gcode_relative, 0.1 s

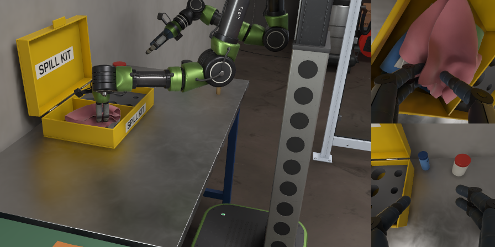R 504 -119 203, 71 5 -70, 8 -100 1, 72, tips 0 -45 146, 12 44 147, -12 44 147. L 536 306 78, 20 -32 -93, 50 -78 38, 20, tips 0 19 145, 12 -18 147, -12 -18 147. Base. Camera -96 1570 713, 23 -87 -43, -96 -27 4

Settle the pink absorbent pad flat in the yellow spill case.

T1 G91 G1 X0.0 Y0.0 Z0.0 A0.0 B0.0 C0.0 S72.9
T2 G91 G1 X0.3 Y-1.1 Z0.5
